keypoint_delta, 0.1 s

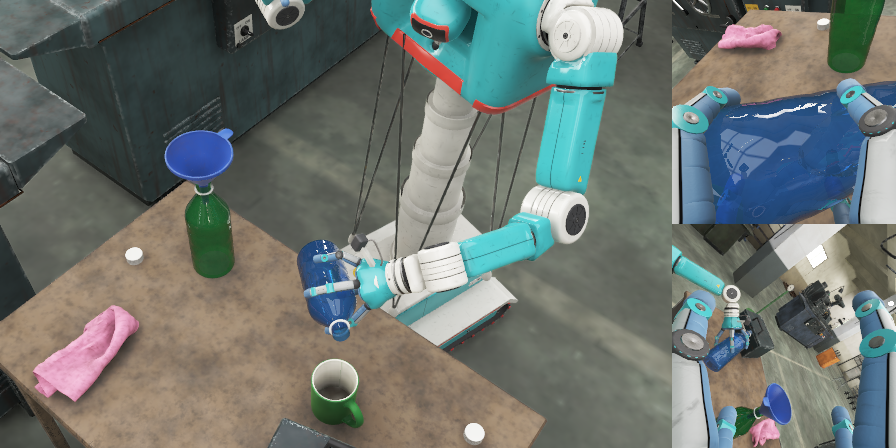R -46 665 1149, 32 7 -94, -93 -15 -33, 126, tips 0 -73 123, 72 0 123, 0 72 123, -72 0 123. L 33 1014 700, -85 53 10, -19 -47 86, 108, tips 0 61 126, 52 0 124, 0 -61 126, -62 0 124. Camera 1167, 4 76 64, 100 -5 0

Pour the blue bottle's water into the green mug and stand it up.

R500500500501500500501500500 L494513491502485495494499540t501491502i484506500m503504501r517506502
